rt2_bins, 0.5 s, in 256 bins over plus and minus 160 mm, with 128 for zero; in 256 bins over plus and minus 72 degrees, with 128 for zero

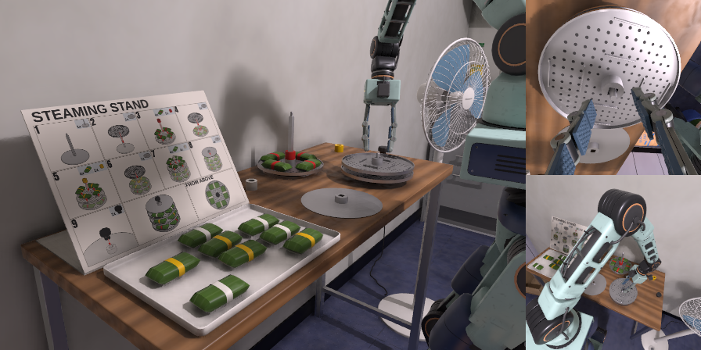R 367 -214 102, -14 32 -94, -91 -41 -1, 52. Base. Camera 11 917 379, 53 -79 -31, -83 -56 1

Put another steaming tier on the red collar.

0 127 128 110 128 128 128 159 128 128 128
